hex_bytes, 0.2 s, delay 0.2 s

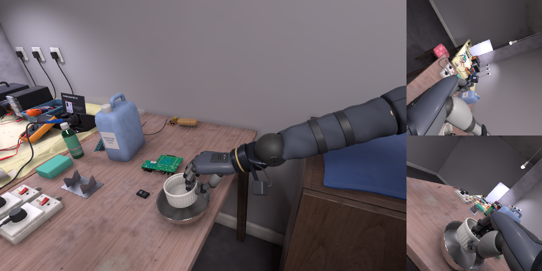R -49 406 398, -43 90 10, -89 -44 14, 1, tips 16 40 124, 20 58 125, 4 54 125, -13 61 121, -28 53 109. L -175 43 69, 13 -17 98, 93 -31 -18, 96, tips 15 12 123, 21 -106 124, 4 -106 125, -13 -107 122, -28 -104 102. Camera 492, -4 52 85, 100 7 0

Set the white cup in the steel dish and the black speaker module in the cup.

8017CC86F7FA7EB7F6FFF800800800800800800800800800800800800800800800800800800800800800000800800800800800800800800800800800800800800800
